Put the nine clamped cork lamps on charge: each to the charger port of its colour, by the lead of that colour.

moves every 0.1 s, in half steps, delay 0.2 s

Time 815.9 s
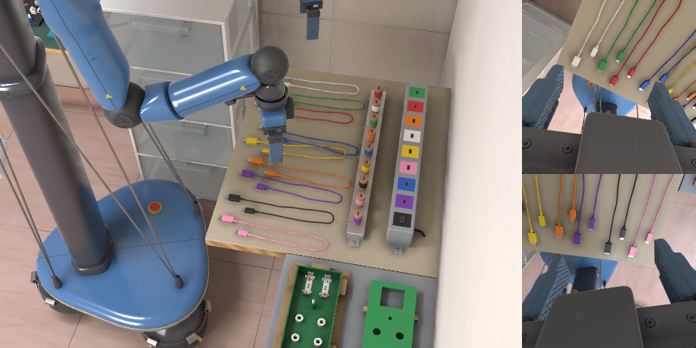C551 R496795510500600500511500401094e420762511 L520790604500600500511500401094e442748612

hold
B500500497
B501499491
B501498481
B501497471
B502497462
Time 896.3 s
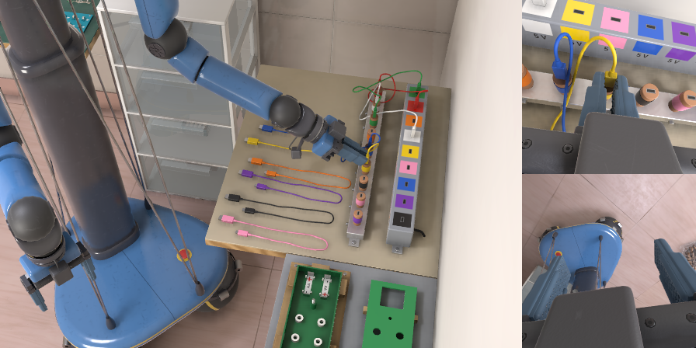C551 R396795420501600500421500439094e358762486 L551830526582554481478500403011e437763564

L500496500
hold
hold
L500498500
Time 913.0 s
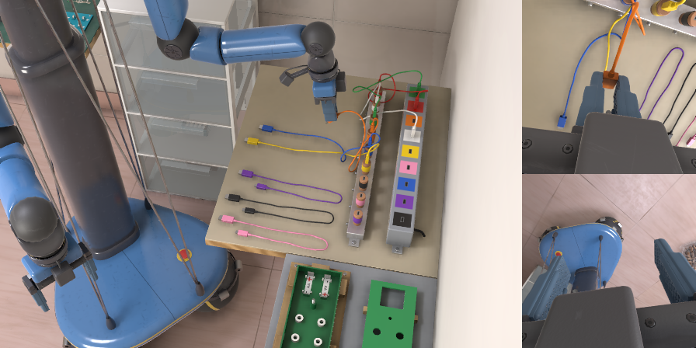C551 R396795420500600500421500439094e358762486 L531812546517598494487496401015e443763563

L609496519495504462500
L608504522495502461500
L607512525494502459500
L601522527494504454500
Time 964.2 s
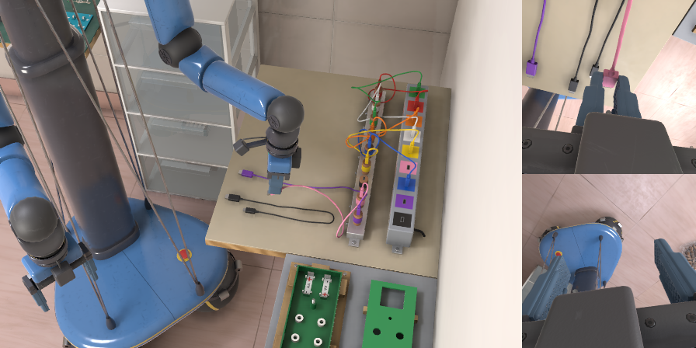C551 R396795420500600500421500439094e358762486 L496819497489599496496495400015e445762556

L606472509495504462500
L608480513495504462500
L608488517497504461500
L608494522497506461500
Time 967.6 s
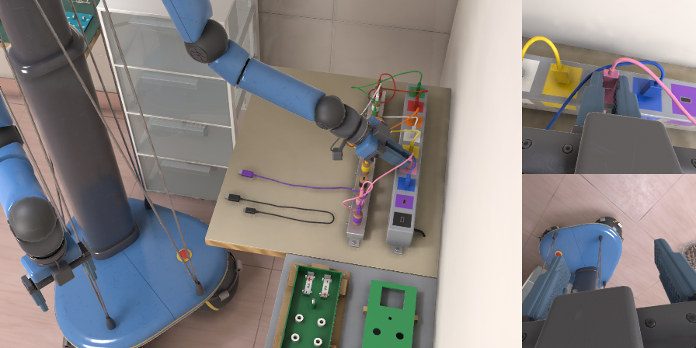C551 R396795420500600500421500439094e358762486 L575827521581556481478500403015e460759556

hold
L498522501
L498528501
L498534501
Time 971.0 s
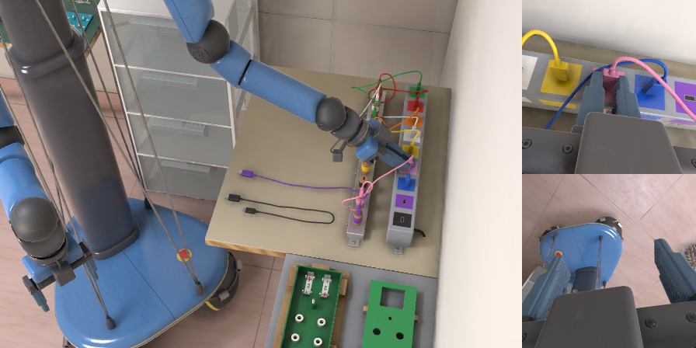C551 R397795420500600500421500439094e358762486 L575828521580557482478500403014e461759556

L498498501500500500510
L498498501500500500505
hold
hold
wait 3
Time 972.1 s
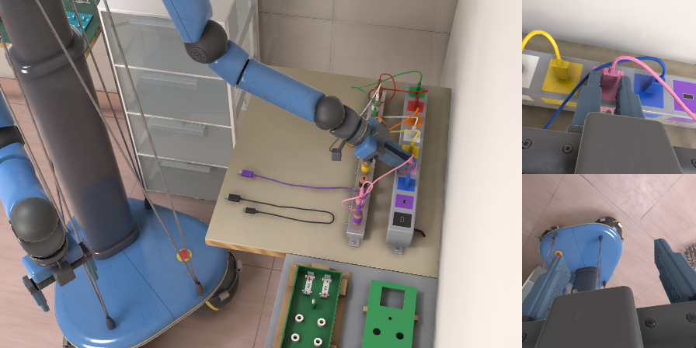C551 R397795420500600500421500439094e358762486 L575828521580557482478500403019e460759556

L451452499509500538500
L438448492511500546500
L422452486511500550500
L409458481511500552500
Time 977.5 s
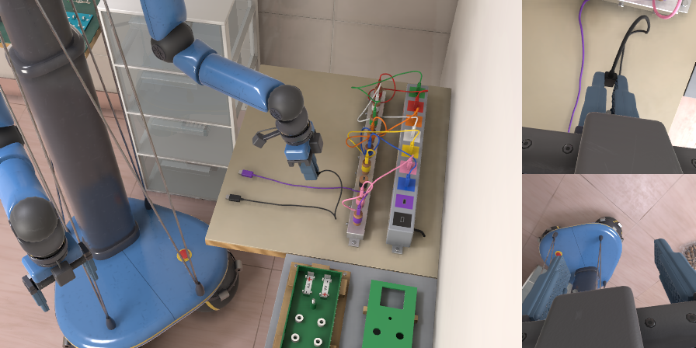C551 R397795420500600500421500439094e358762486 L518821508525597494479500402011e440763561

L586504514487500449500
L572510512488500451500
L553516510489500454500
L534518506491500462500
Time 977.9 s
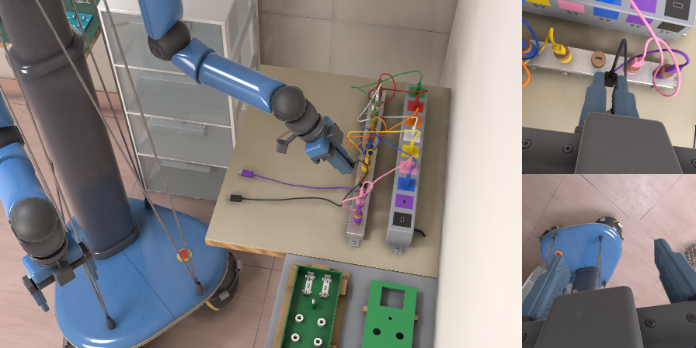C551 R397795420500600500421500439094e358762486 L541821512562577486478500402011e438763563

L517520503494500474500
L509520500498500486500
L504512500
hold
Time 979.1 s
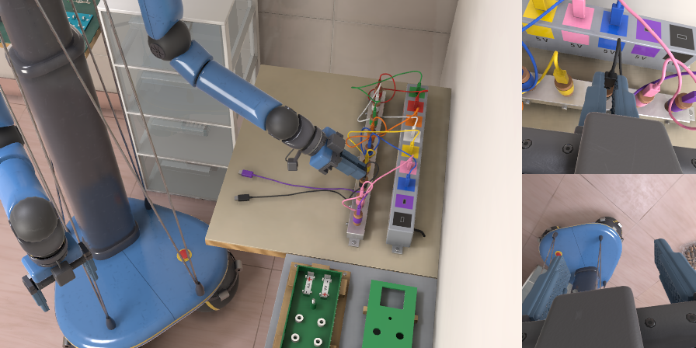C551 R396795420500600500421500439094e358762486 L548827513580558482478500402011e438763563

L500526500
L500534500
L500538500
L500534500
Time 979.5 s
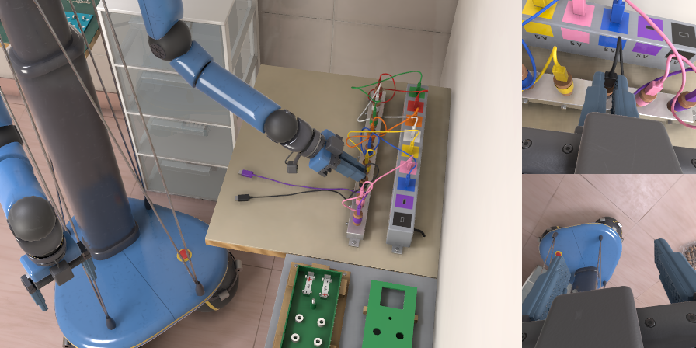C551 R396795421501600500421500439094e358762486 L548829513581555482478500402011e440763562

L498528501
L498514501
L500500500
L500498500
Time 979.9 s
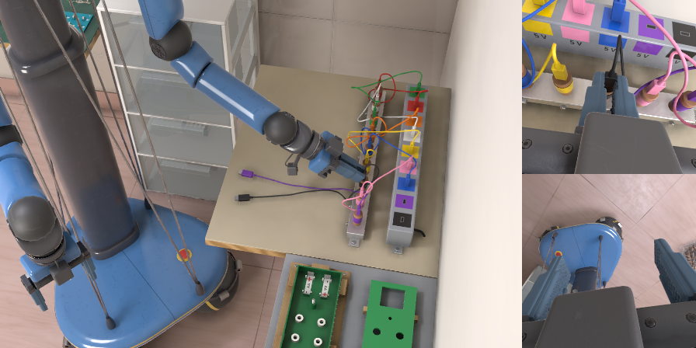C551 R396795421501600500421500439094e358762486 L548830513582554482478500402011e440763562

hold
hold
hold
hold
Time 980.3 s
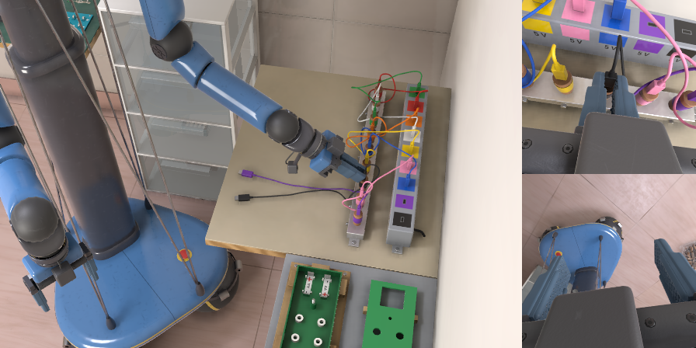C551 R397795420500600500421500439094e358762486 L548830513580558482478500402011e439763562

L499498498500502500515
hold
hold
L498498501
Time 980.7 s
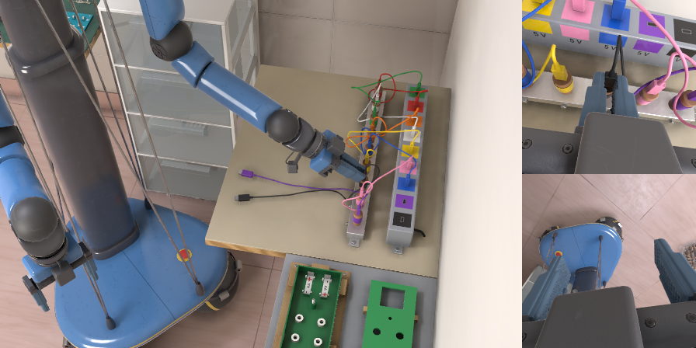C551 R397795420500600500421500439094e358762486 L548830513580558482478500403011e439763562

L490494502
L477484507500498500500
L469474508500496509500
L466468507502494528500
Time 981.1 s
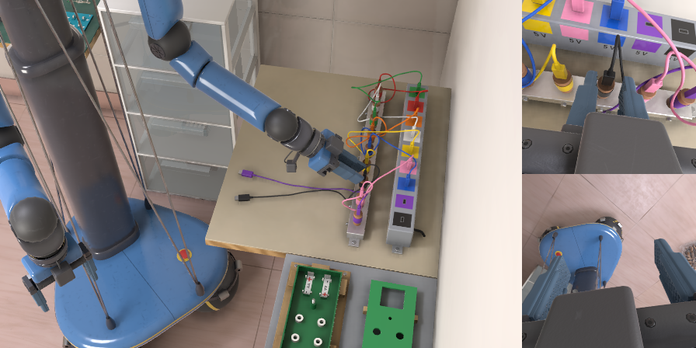C551 R396795420500600500421500439094e358762486 L547828514580558482478500403026e438763563

L459466506505492542500
L448468503504492551500
L436472500503492554500
L426478498504492556500
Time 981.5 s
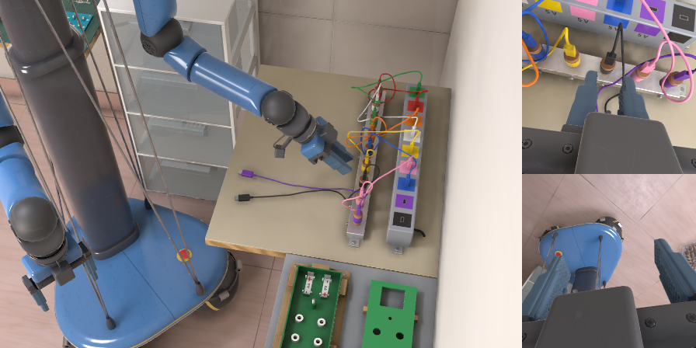C551 R396795420500600500421500439094e358762486 L539822515569571486482498402026e434763566

L417488497504492556500
L407496495506492555500
L400508494506492555500
L395520494504490556500
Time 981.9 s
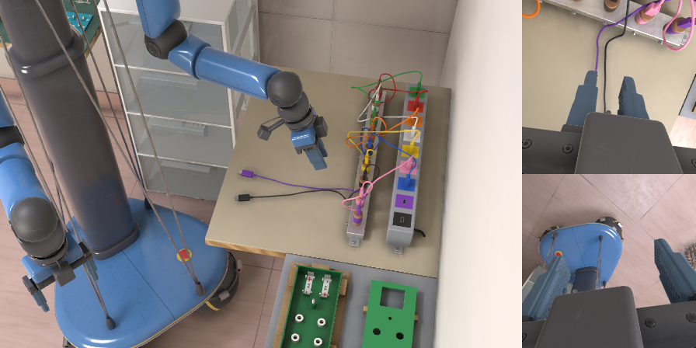C551 R397795420500600500421500439094e358762486 L524817514536593491489494401026e436763564

L398534495505490557500
L406544494507490557500
L422548495505492553500
L443548496504492547500
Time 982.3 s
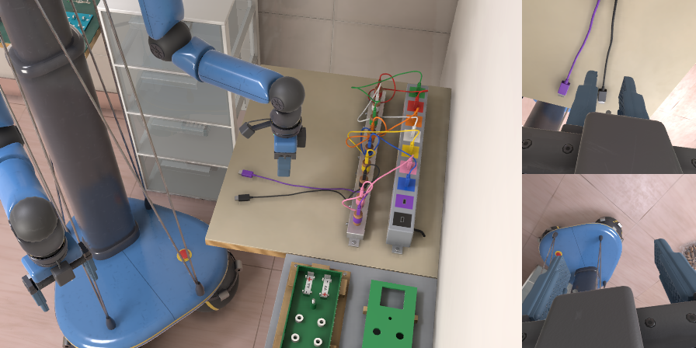C551 R396795420500600500421500439094e358762486 L499823513491599496499496400026e439763562

L466542498504494536500
L484530499503496525500
L494518501501496515500
L498508501501498506500
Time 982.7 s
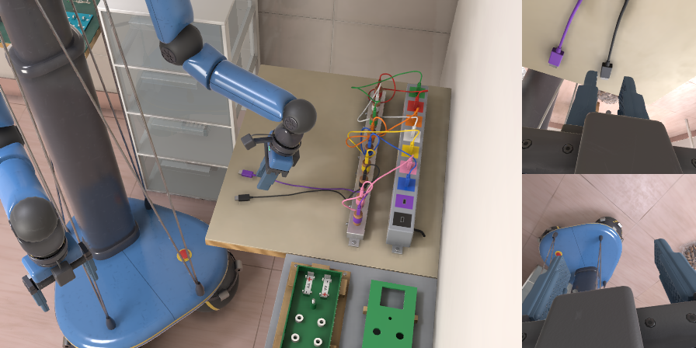C551 R397795420500600500421500439094e358762486 L488833512461592498505499400026e445762558

hold
L500498500500500500500
hold
L489508501500500504497
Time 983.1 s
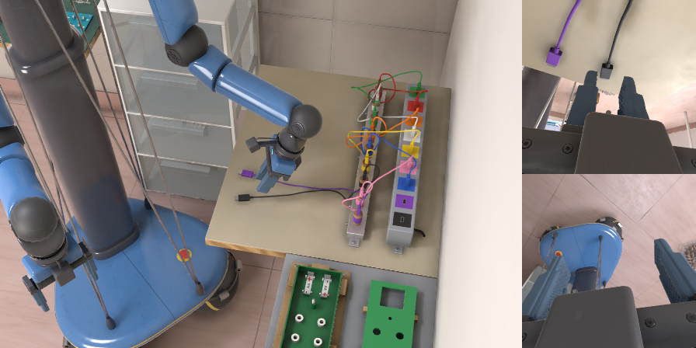C551 R397795420500600500421500439094e358762486 L488834512456590498506500400026e449762556

L471524500501500511500
L460534499499500516500
L459538497497502521500
L466534498498502519500
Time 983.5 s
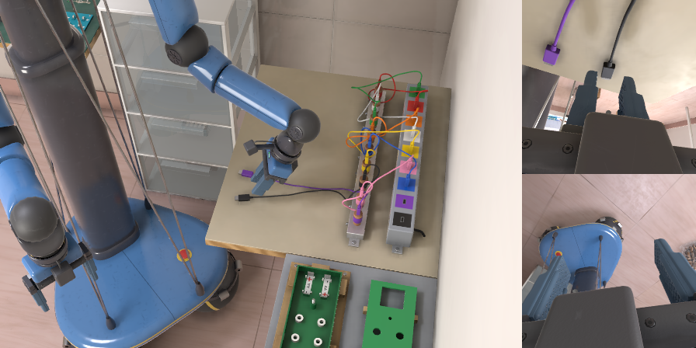C551 R396795420500600500421500439094e358762486 L485836512453588498506501400026e449762556

L479526499
L488518499
hold
hold
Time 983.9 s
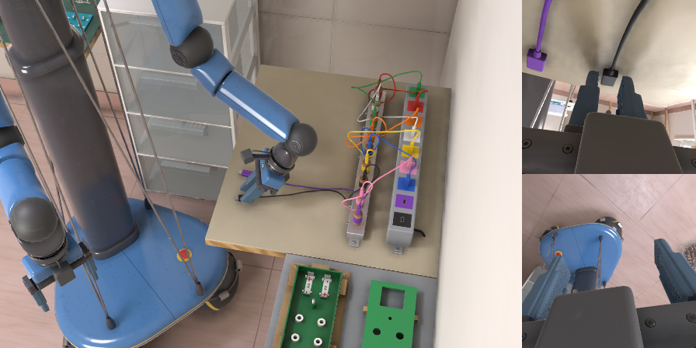C551 R397795420500600500421500439094e358762486 L477844511442582497505500400023e452761554

hold
hold
L501500502500500500477
hold
hold
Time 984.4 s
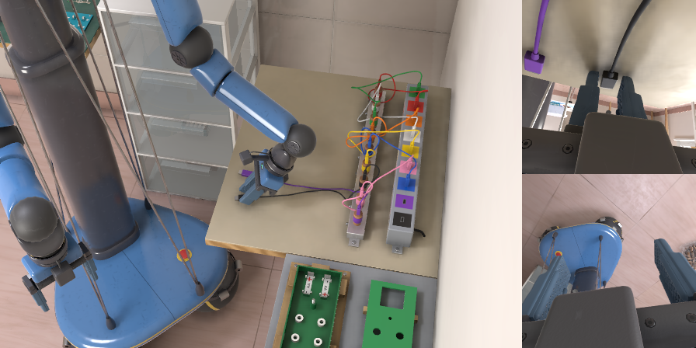C551 R396795420500600500421500439094e358762486 L477845511443582497505500400023e452761554

hold
hold
hold
L500496500
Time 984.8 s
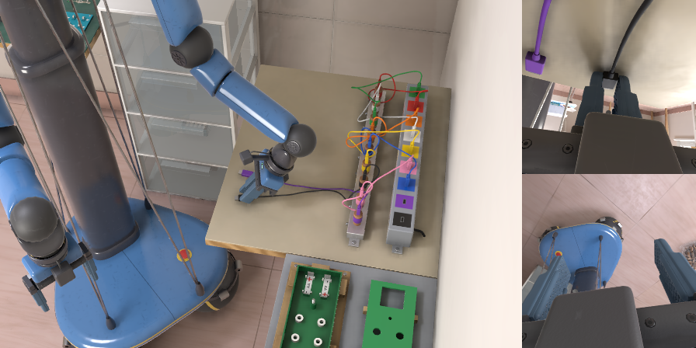C551 R397795420500600500421500439094e358762486 L477845512443582497505500400015e452761554

L501482497498500492500
L505464496499502483500
L513446498497504475500
L526432499497504470500
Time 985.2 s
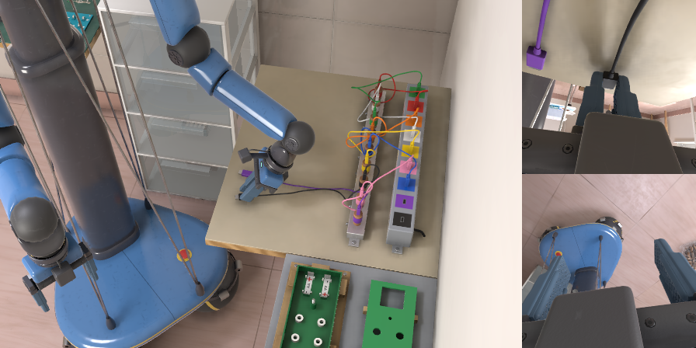C551 R397795420500600500421500439094e358762486 L477842511446584497505499400015e450761555

L543426497497504466500
L562424499497506461500
L576430502497506461500
L586436504498506463500
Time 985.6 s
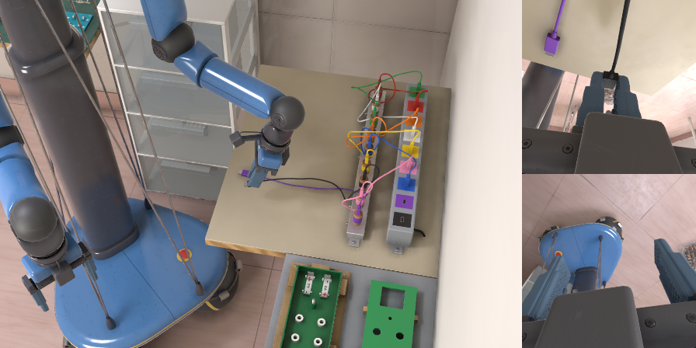C551 R396795420500600500421500439094e358762486 L485827511468595496501496400015e441763561

L591444505497504466500
L596450506497504466500
L599456504497504466500
L601462503497504466500
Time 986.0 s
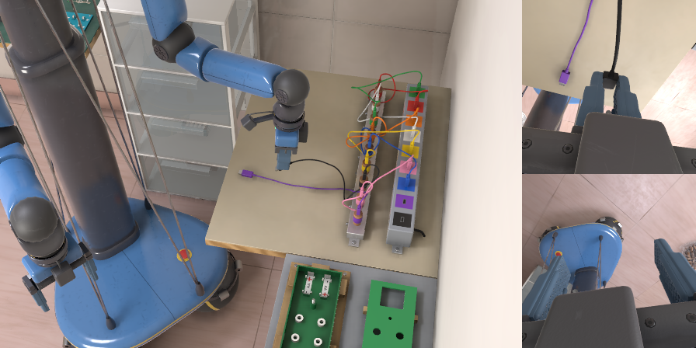C551 R397795420500600500421500439094e358762486 L504814512494600494496494400015e441763561

L603466498496506464500
L605472492498506463500
L605482483498504463500
L605488474495504462500
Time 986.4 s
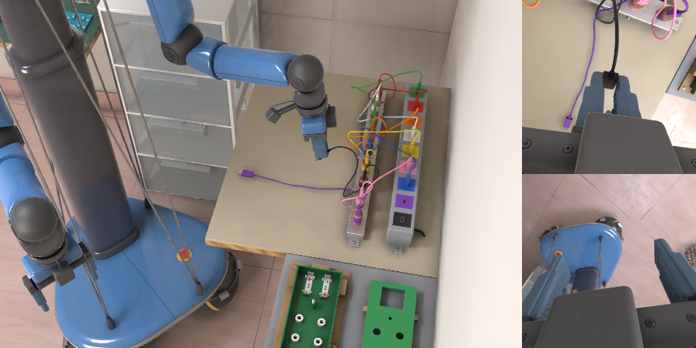C551 R396795420500600500421500439094e358762486 L526806512520598492490494401015e446762558

L600498464495506461500
L594506451496506460500
L582518439496506460500
L571528431496504460500
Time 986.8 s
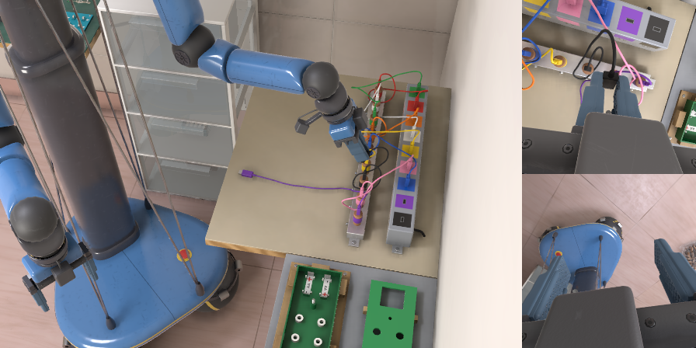C551 R397795420500600500421500439094e358762486 L546804507543590489486495401015e453761554

L556540427495504458500
L543550427496506460500
L526556439495506467500
L513554454496506473500
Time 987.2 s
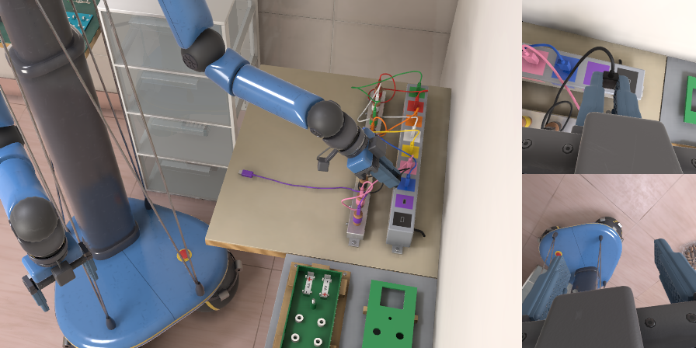C551 R397795420500600500421500439094e358762486 L563810493568572486482498402015e459759548

L502548472498504486500
L498538486
L497520495
hold
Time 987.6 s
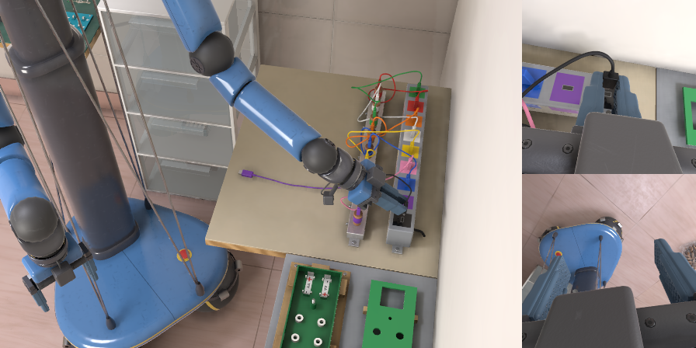C551 R397795420500600500421500439094e358762486 L567822483580557482478500402015e464755541

L498500501
hold
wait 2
L502506499
L503514501
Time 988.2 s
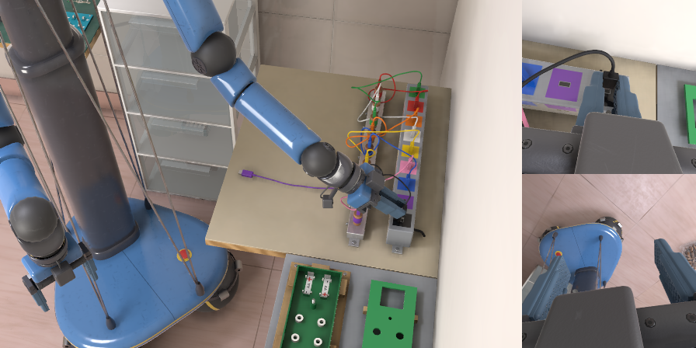C551 R396795420500600500421500439094e358762486 L567823482580558482478500402015e465755540

L503514501
L500516500
L500522500
L498532501
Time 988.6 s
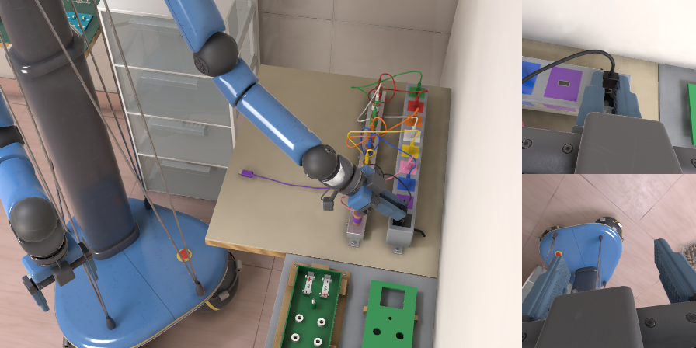C551 R396795420500600500421500439094e358762486 L567825482580558482478500402015e467754539

L501538502
L501540502
L499540503501500506500
L499532503
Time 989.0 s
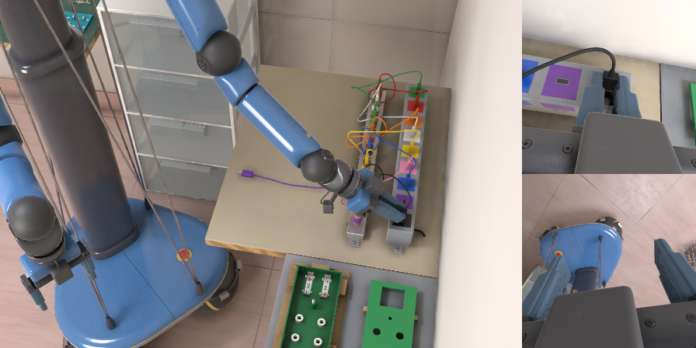C551 R396795421501600500421500439094e358762486 L567827482581555482478500402015e469752536

L499516503
L499502503
L498498501
hold
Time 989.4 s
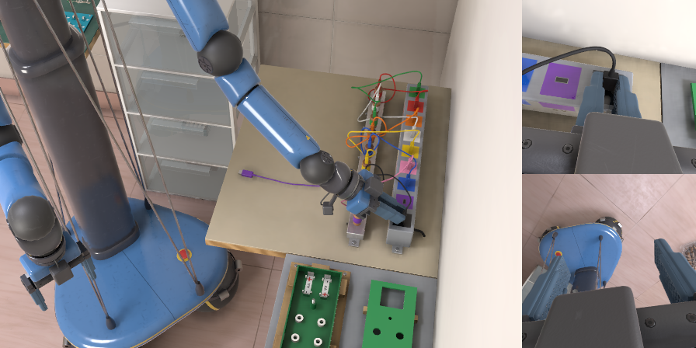C551 R396795421500600500421500439094e358762486 L567828482581555481478500403015e469752536

L500498500
hold
L500498500500500500511
hold
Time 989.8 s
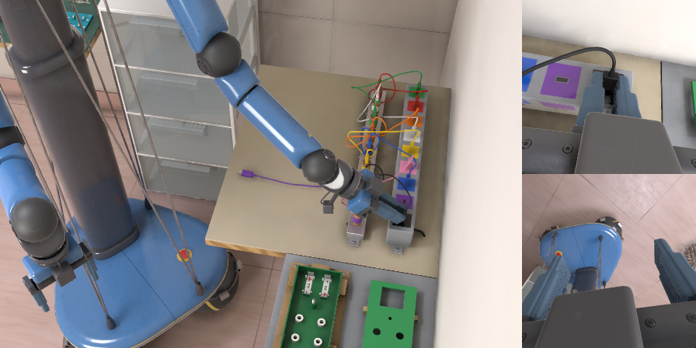C551 R397795420500600500421500439094e358762486 L567828482580557482478500403015e468753537

hold
hold
hold
hold
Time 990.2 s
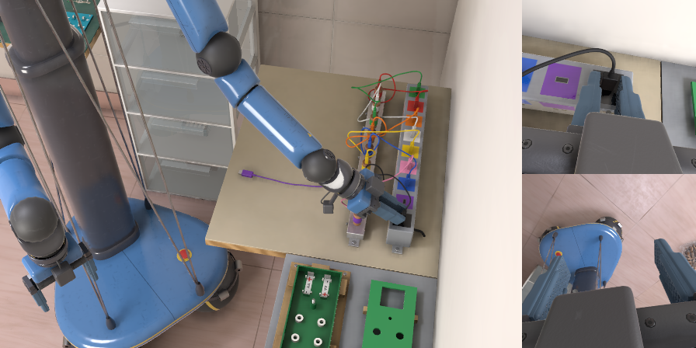C551 R397795420500600500421500439094e358762486 L567828482580557482478500403026e468753537

L498498501
L486488504
L475478508501500502500
L468468511503500512500
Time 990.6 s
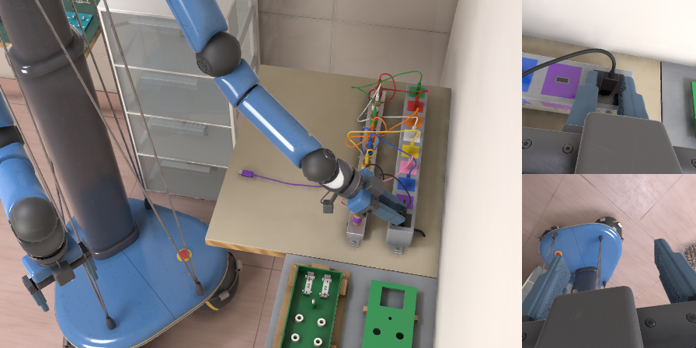C551 R396795420500600500421500439094e358762486 L567828482580557482478500403026e468753538

L467462514507500523500
L459458517509502533500
L448454525512502543500
L432454534514504549500
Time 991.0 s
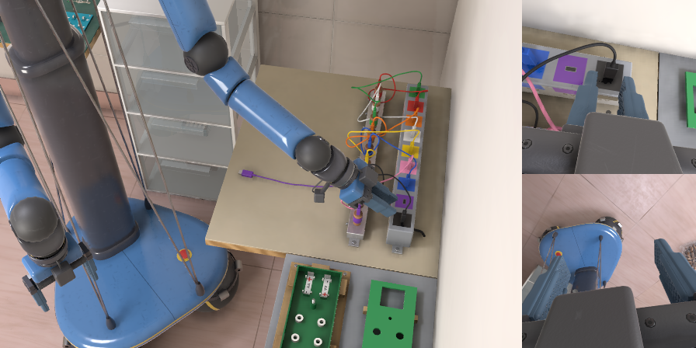C551 R396795420500600500421500439094e358762486 L561821485575564483478500402026e460757544

L417458544514504549500
L409468552513502547500
L406480558512502545500
L406490562513502541500
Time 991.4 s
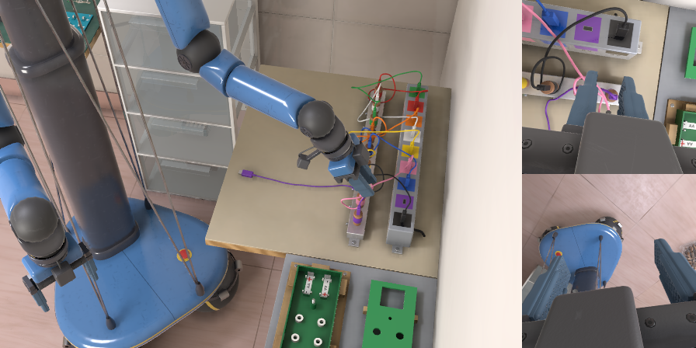C551 R397795420500600500421500439094e358762486 L546811492548587488475501403026e455760549

L406500562512500539500
L406512562512500539500
L407520562513500536500
L409528561512500534500
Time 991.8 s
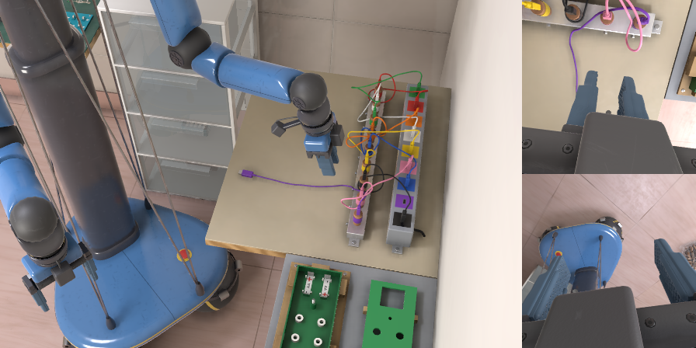C551 R396795420500600500421500439094e358762486 L525808504520598495472501404026e450761554

L411536560512500534500
L417548557513500536500
L423558552511502537500
L434564542511502537500
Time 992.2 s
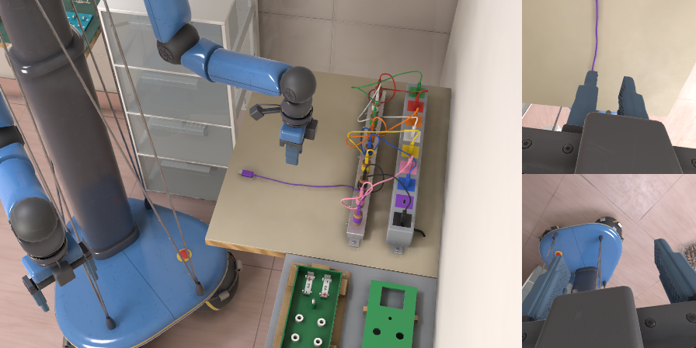C551 R397795420500600500421500439094e358762486 L505814517493600503471501404026e443763560

L453564531511500532500
L474554519508500527500
L487542510505500520500
L496526502503502512500
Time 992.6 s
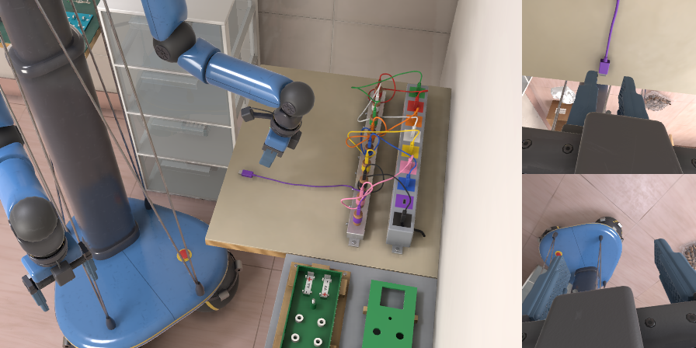C551 R396795420500600500421500439094e358762486 L491828526467594510470500405026e442763561

L498512501
hold
hold
L500498500
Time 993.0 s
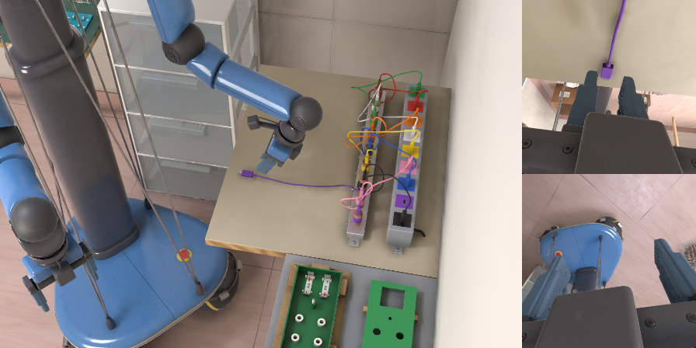C551 R397795420500600500421500439094e358762486 L489834527458590513469500405026e447762558

hold
L498502501500498500497
L483516506503498505497
L466530512504498514500
